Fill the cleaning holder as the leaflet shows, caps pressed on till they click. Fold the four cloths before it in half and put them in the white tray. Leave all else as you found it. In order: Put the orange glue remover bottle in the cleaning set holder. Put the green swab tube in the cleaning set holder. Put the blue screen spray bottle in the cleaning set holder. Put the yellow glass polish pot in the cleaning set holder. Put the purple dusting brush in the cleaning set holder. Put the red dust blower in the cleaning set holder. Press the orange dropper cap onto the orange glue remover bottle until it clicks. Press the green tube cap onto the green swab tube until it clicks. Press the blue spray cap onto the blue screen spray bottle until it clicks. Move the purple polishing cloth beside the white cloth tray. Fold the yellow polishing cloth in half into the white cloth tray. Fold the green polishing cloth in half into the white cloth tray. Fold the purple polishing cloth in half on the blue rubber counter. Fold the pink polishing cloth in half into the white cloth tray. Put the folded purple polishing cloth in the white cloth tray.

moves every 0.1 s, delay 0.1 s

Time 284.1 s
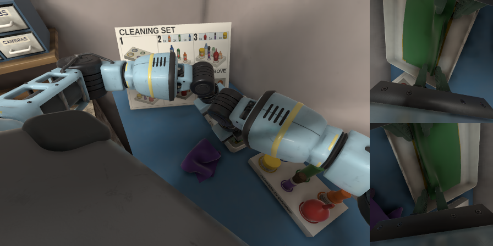C551 R550621330538591519581458541020e577553261 L538620356538591519419542459020e440564339 E536552

R498494499e500493501 L497494499
R497492498 L497492498
R496489498 L496489498
R496488497 L496488498
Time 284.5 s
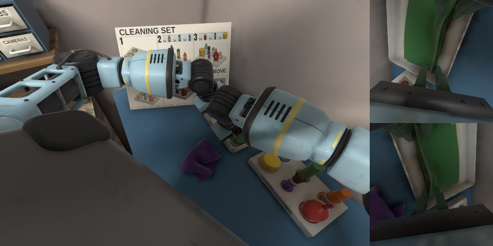C551 R549618329538591519581458540020e577551261 L537617355538591519419542460020e439561340 E536552

R495484498499500501500 L496484498
R495482497 L495483497499500501500
R494481495499500502500 L493482495499500502500
R492481492499500503506 L492481492499500503506
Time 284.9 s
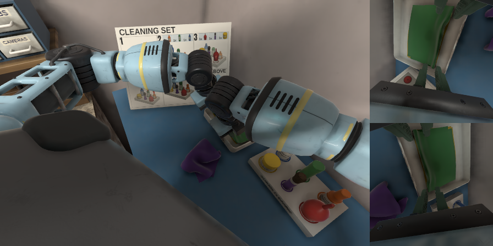C551 R547611328537591518581459541020e578548261 L534610354537591518418541459020e437559340 E536552

R492481488498500504500 L492480488498500504500
R492481485497500504504 L492481484497500505504
R492484484497500504500 L492483484498500504500
R492486485498500504500e508491497 L493486485498500504500
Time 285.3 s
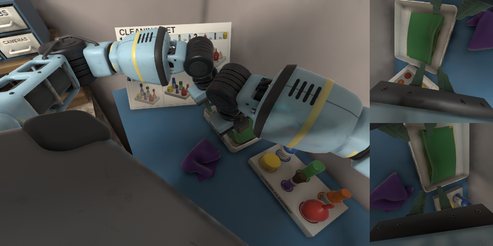C551 R543603322531594516584465542030e581544260 L531602348531594516416535458030e436555341 E536552

R495490489 L495491489498500503500
R497494493499501502500 L497495493499500502500
L499497497
hold
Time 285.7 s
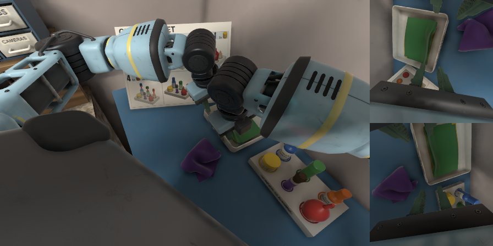C551 R541599318528595514585469542030e583541259 L528598344528595514415531458030e436552341 E536552

L500500500
hold
R499500499
R498500497 L498500499499500501500
R495501495499499501500 L495500498
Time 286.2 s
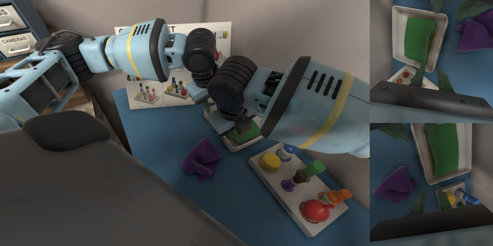C551 R541599318528595514585469542030e583541259 L528597344528595514415531458030e436552341 E536552

R491502490498500503500 L491500496499500502500
R486503485498500505497 L487501493499500503500
R483505481497500506500 L483501491498500504500
R481507479496500506500 L481501489497500504500
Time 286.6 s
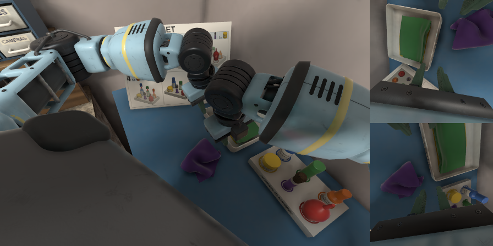C551 R536600312522597512587475543027e584543258 L524598342524596512414527457030e434552341 E536552

R480508480497500506500 L481501489497500505500e490495499
R481510481497500506500 L481502489497500506500
R484511483497500506500 L482502489497500506500
R485513485497500505500 L483503490497500506500
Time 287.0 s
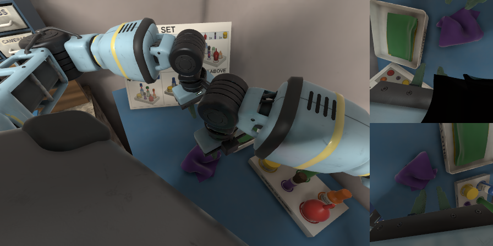C551 R528604304514599507588485544027e585547258 L515598337517598508412519456030e430550340 E536552

R486514486498500504500e500509499 L485504490497500506500
R487516487498500504500e501509498 L487505489497500506500
R489517489498500504500 L489506488497500506500
R491518491498500504500 L490507488497500506500
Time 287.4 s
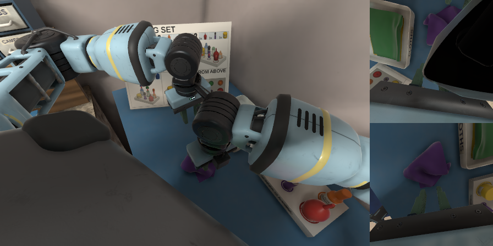C551 R522610298507600504589492544027e585552257 L509600332508600504411509456030e428550340 E536552

R493517493 L492507489497500505500
R495513496499500502500 L495505492498500504500
R497509498 L497504495498500503500
R499506499 L498503497
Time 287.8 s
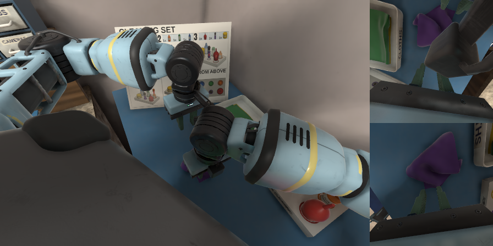C551 R519617295503600502590496544027e585557257 L506603328501600501411501455030e429551340 E536552

L499501498
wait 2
R500500500
hold
R499501500
R499503500
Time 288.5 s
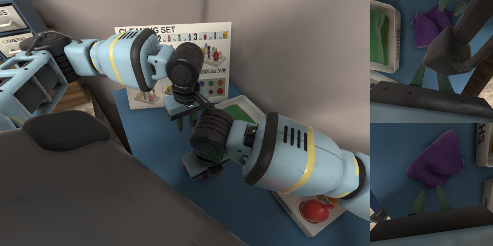C551 R519618295503600502590496544027e584558256 L506603328500600500411500455030e429552340 E536552

R500505500
R500507500
R499508500
R499509500
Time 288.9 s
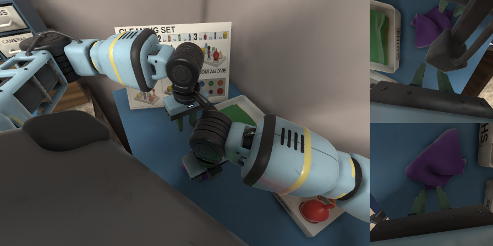C551 R519620295503600502590496544027e584560256 L506603328500600500411500455030e429552340 E536552

R499509500
R499509500
R499507500
R500506500
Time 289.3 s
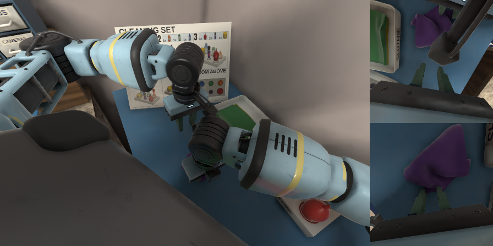C551 R518624295503600502590496544027e583562256 L506603328500600500411500455030e429552340 E536552

R500505500
R500504500
R500502500500500500497
R500502500500500500496
